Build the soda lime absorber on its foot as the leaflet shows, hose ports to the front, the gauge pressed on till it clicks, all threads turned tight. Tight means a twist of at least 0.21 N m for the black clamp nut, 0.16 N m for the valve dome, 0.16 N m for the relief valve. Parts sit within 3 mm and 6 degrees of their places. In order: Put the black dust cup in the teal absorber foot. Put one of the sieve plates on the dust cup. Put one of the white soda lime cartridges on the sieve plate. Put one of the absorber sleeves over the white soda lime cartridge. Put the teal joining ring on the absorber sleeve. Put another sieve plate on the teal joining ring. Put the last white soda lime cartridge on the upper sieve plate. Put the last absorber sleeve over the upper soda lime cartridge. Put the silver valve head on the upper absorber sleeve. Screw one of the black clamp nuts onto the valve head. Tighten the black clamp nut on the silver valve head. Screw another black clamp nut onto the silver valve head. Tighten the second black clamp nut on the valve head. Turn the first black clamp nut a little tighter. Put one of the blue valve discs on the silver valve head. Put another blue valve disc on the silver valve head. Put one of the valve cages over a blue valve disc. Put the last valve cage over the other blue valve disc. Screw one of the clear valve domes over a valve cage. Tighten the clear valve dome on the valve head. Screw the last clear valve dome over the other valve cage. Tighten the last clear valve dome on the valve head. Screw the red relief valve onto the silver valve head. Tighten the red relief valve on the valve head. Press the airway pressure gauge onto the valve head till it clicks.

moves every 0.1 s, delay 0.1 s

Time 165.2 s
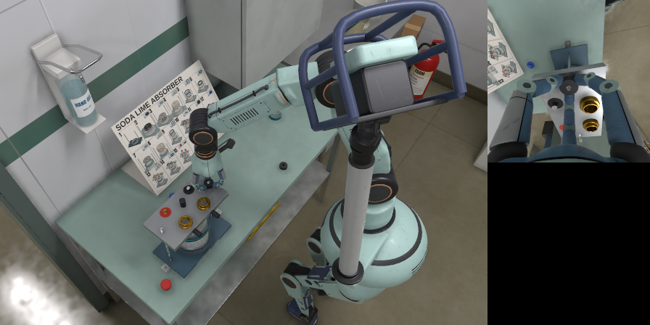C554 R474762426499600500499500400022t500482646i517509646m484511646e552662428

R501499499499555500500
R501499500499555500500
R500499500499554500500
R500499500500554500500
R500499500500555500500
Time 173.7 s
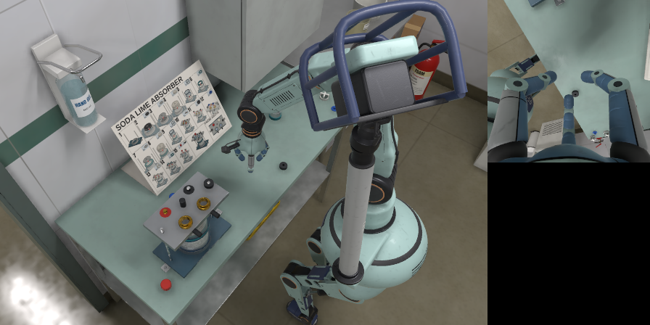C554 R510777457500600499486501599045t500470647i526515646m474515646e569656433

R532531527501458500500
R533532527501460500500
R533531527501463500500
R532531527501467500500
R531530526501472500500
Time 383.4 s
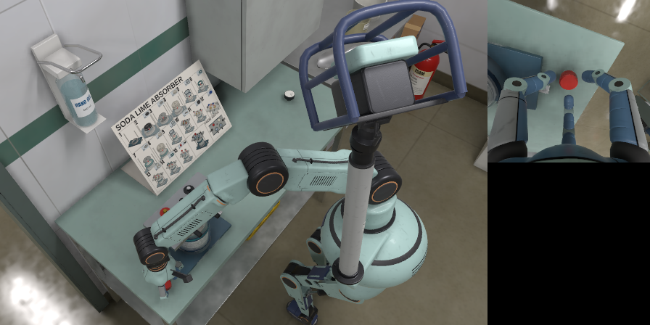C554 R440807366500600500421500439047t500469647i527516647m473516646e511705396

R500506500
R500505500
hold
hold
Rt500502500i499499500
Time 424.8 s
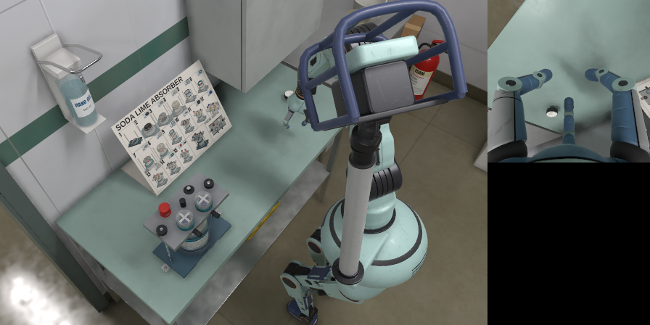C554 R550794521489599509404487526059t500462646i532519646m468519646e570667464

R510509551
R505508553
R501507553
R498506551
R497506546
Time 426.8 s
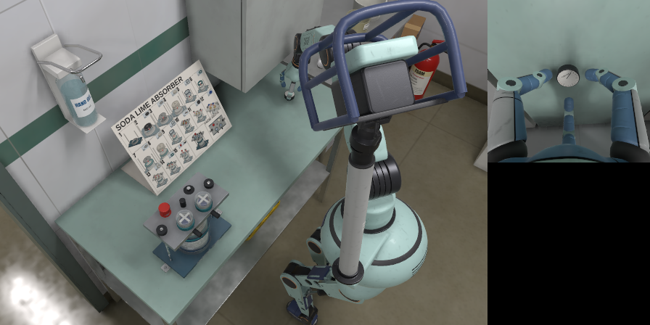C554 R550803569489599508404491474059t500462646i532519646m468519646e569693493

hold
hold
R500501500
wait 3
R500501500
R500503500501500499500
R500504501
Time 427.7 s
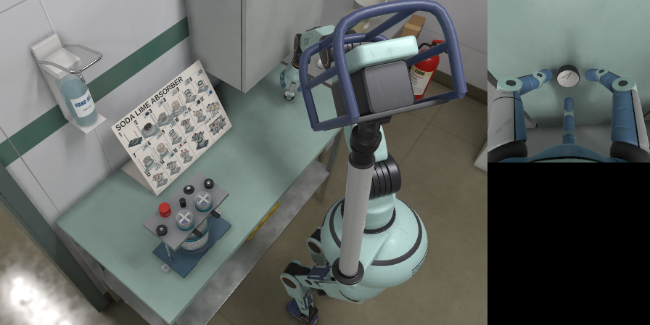C554 R550804569489599509404492474059t500462646i532519646m468519646e569694493

R500505500
R500506500
R499506501
R499505501
R500505500
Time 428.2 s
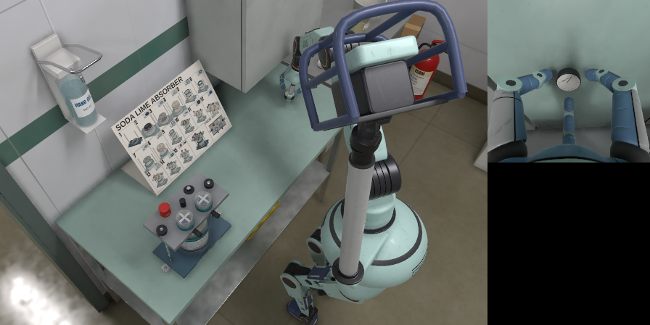C554 R550807569490599509404492474059t500462646i532519646m468519646e568695494

R500506500
R499506501
R499506501
R500504500
hold
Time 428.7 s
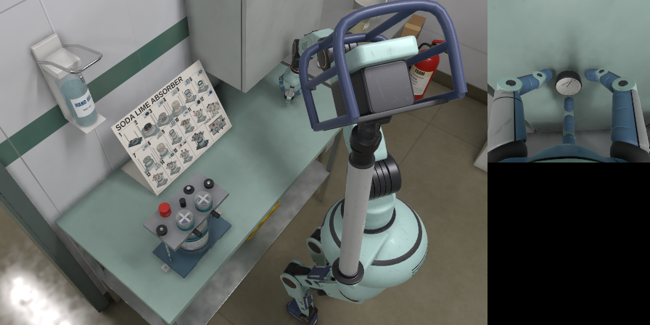C554 R550810569490599509404492474059t500462646i532519646m468519646e568697495

hold
Rt500501500i498499500m501499500
Rt500504500i496498500m503498500
hold
Rt500504500i496498500m503498500
Rt500503501i496498500m503498501
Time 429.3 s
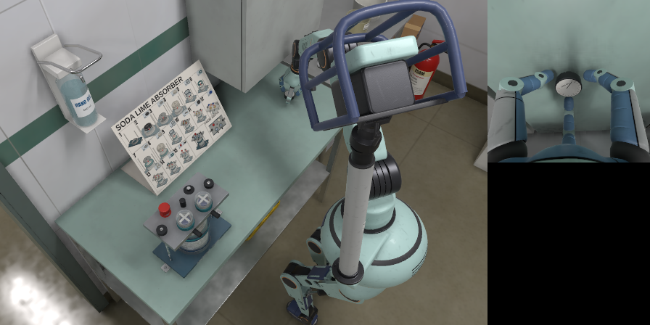C554 R550810569490599509404492474052t500466646i529517646m470517646e568697495

Rt500503501i496498500m503498501
Rt500504500i496497500m504498500
Rt500505500i496497500m505497500
Rt500505500i496497500m505497500
Rt500501499i498499499m503498499
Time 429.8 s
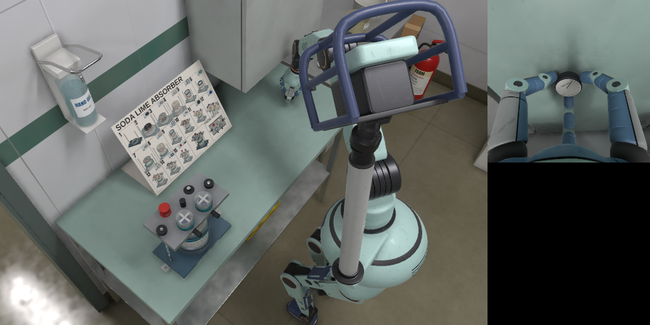C554 R550810569490599509404492474041t500472647i524514647m474515647e568697495

Rt500512495i485491493m515491493
Rt500521490i473485485m527484485
Rt500527487i468482479m532482480
hold
Rt500525488i469482480
hold
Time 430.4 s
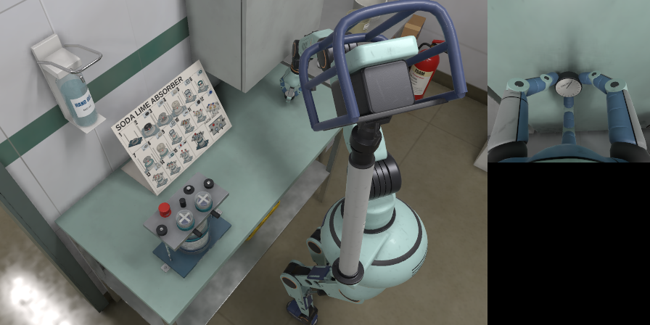C554 R550810569490599509404492474037t500473646i522513646m477514646e568697495

hold
R500495500505500506500
R501490499509500512500
R502486497508500510500
R500484495504500505500
R494483489
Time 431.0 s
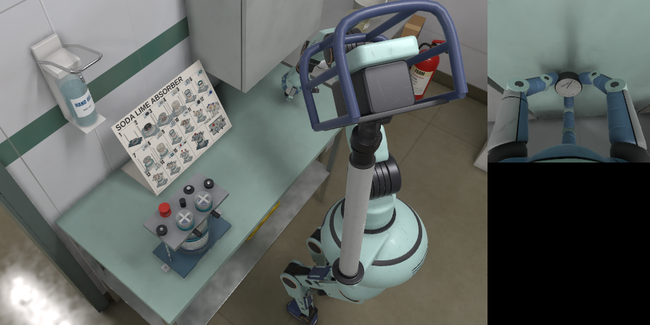C554 R549805568477595520405483473037t500473646i522513646m477514646e571690491

R490483481500501501500
R485484471499502500500
R481485463499502499500
R477486457499503499500
R476487454498503500500
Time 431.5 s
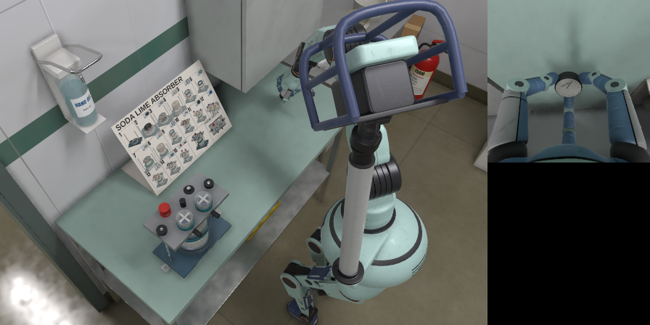C554 R540796552478595520404483476037t500473646i522513646m477514646e567677478

R475487453498503500500
R475487453498504499500
R475485455497504499500
R475484455497504499500
R474483455498505499500
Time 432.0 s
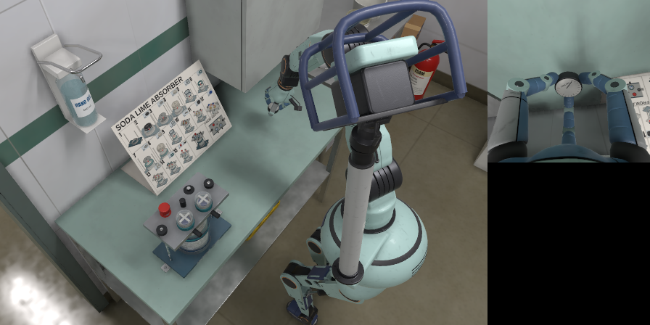C554 R527789526481596518403483484037t500473646i522513646m477514646e564667460

R473483455498505499500
R472482456497505499500
R472483457497505499500
R471482457497505499500
R472483458497505499500
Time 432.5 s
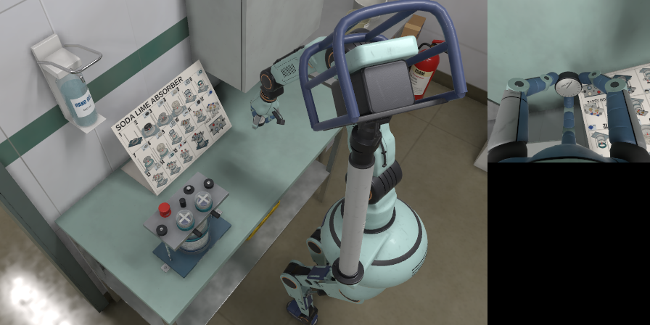C554 R512779502485597517401485495037t500473646i522513646m477514646e565660445

R471483457498505499500
R470483457498505499500
R470483457497505499500
R470484458497505499500
R470483458498505499500
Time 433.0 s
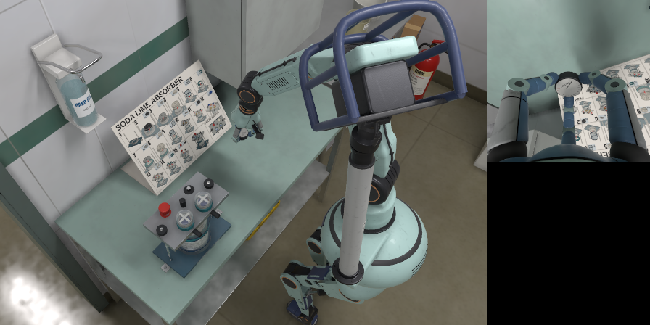C554 R496770479489598516401488505037t500473646i522513646m477514646e565658436

R470483458498504499500
R470483457498504499500
R470483456497505499500i470481480
R471484457498504499500
R471484457498504499500
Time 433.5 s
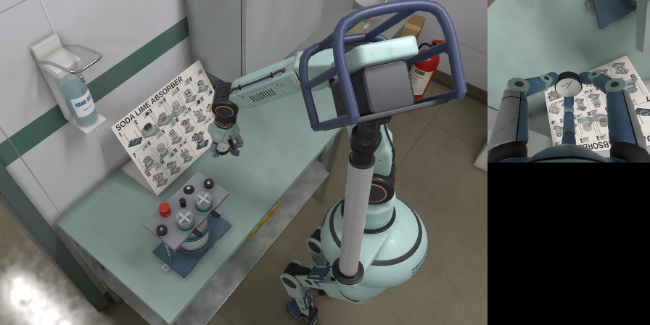C554 R480761455492599514401490514037t500473646i523513646m477514646e560659432

R471483456498503500500
R472484457498503500500
R473486459
R475488461499502499500
R480492467
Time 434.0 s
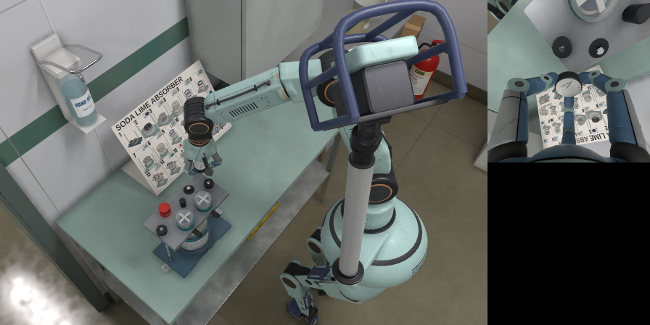C554 R465752433494599513402492519037t500473646i523513646m477514646e550662427

R483496472
R488501480
R492505488
R497504495
R499501499i469481480m530482482
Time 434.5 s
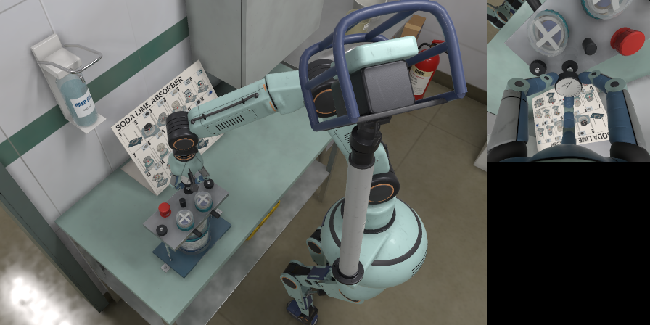C554 R459753423495599513402492520037t500473646i523513646m477514646e545665424

hold
hold
R500501500
R500502499
R500504498
R499505498499500500500
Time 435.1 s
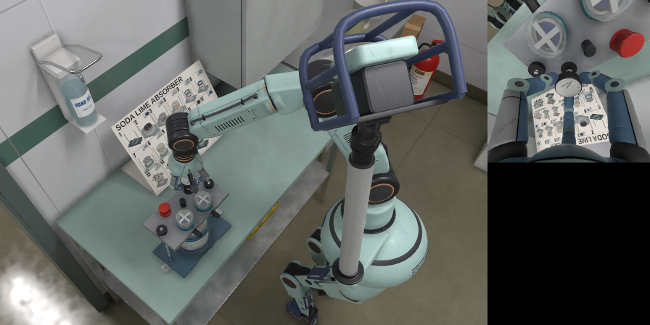C554 R459754422494599512402492520037t500473646i523513646m477514646e544665424

R499505499
R500505500
R501506500
R500506500
R500505500
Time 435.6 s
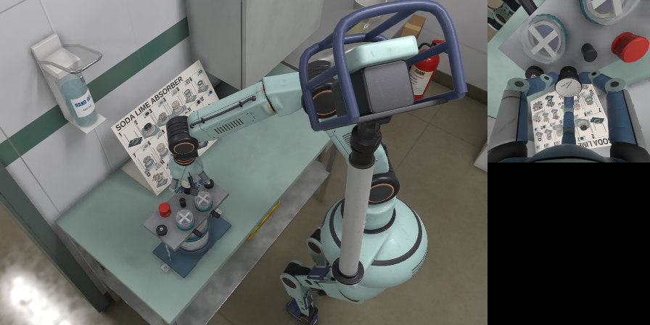C554 R459757422494599512402492520037t500473646i523513646m477514646e543666424

R500505500
R500505500
R500504500
R500503500
R500502500
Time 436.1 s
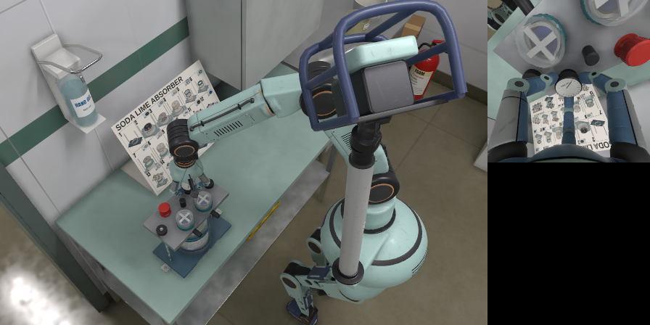C554 R459759422494599512402492520037t500473646i523513646m477514646e543666424

R500503500
R500504500
R500504500
R500505500
R500506500
R500507500
R500508500
R500509500
R500509500
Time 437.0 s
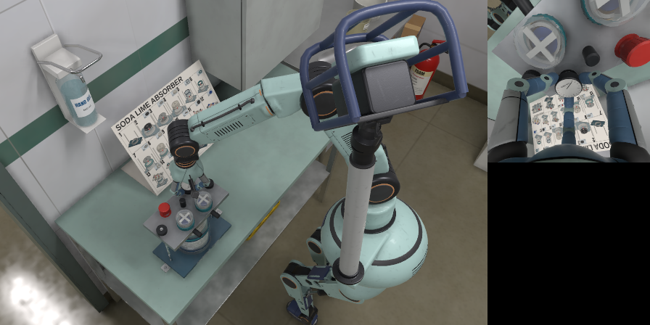C554 R459759422494599511402492520037t500474645i522513646m477514646e542667424

R500509500i469482480m531482481
R500511500
hold
R499512500
hold
R499501500500500500500
hold
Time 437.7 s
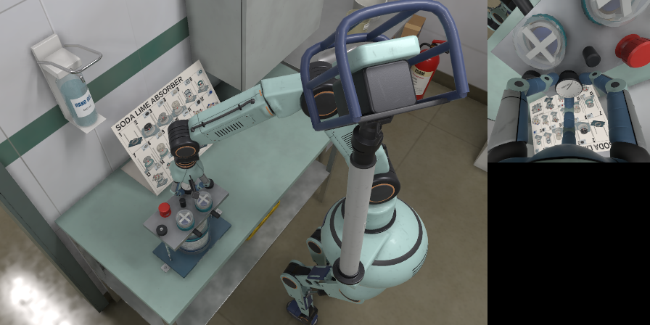C554 R459759422494599511402492520037t500474645i522513645m477514646e543667424

hold
R500502500500500500500
hold
hold
R500500500
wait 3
Rt500522490i472484483m528483484
Rt500510496i486492494m513492494
Rt500499500i500500501m500500501
Rt500498500i502501500m498501500
Rt500496500i503502500m497502500
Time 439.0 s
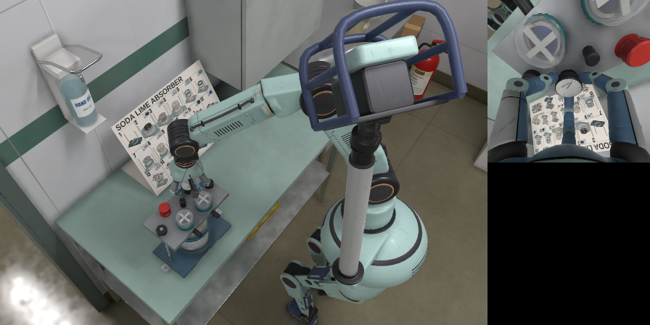C554 R459759422494599511402492520040t500472646i524514646m475515646e543666424

Rt500494501i505503500m495503500
Rt500494501i506503500m495502500
Rt500497501i504502500m497501500
hold
R500495500
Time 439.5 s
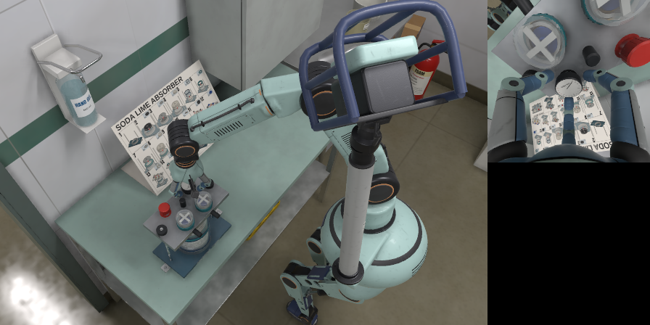C554 R459759422494599511402492520053t500465647i530517646m470517646e543666424

R500487499500500499500
R500479499
R500474499
R502472498
R505471496
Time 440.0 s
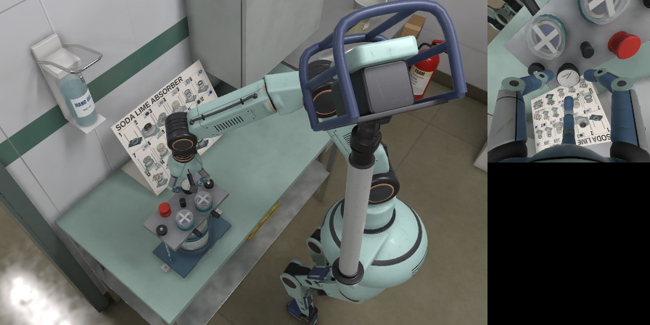C554 R459750422495599511402493519053t500465647i530518646m470517646e546665424

R508472493
R511474490
R515479488
R518483486
R517487486
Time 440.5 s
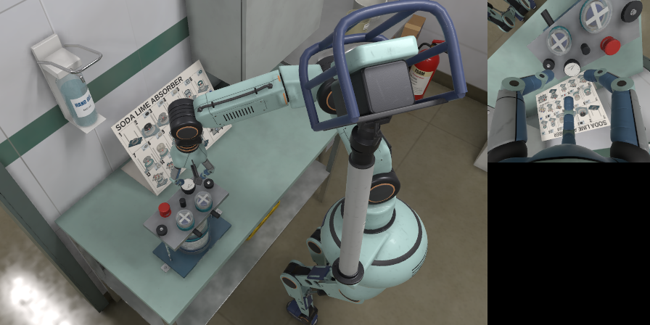C554 R465736417495599511402492519053t500466647i530518646m470517646e554660423

R514490488
R509494493
hold
R500500500500500500500
hold
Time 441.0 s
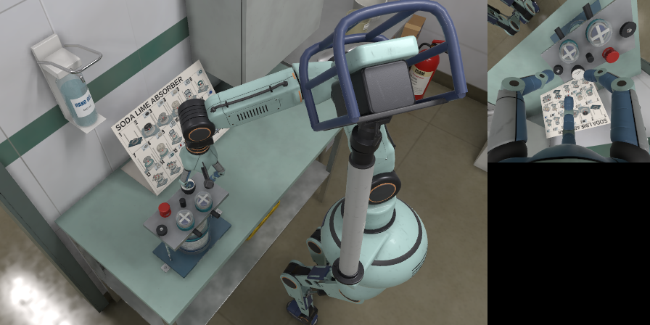C554 R470732413495599511402493520053t500466647i530518646m470517646e557659423

hold
hold
hold
hold
hold
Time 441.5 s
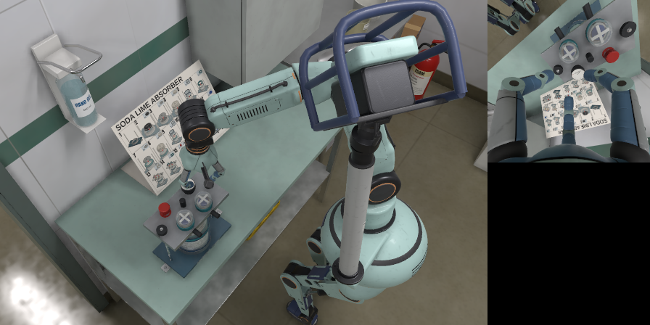C554 R470732413495599511402492520053t500466647i530518646m470517646e557659423

hold
hold
hold
hold
hold
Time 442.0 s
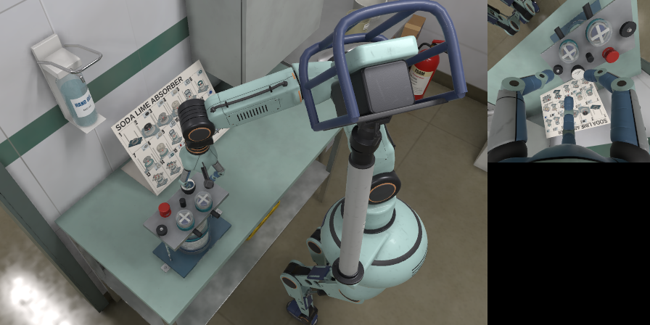C554 R470732413495599511402492520053t500466647i530518646m470517646e557659423

done
